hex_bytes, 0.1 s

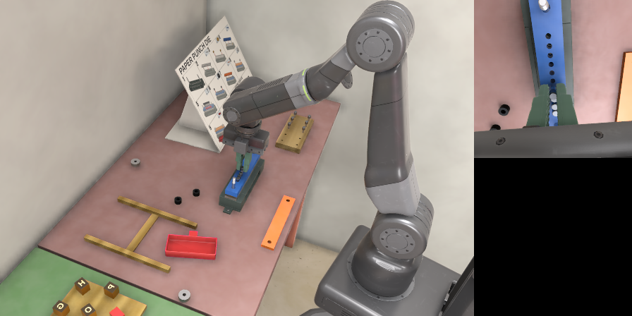R 75 820 931, 0 100 0, 93 0 -37, 8. Base. Camera 908, 5 65 76, 100 -7 0

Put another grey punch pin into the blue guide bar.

8027FC827800800800FFF800800800
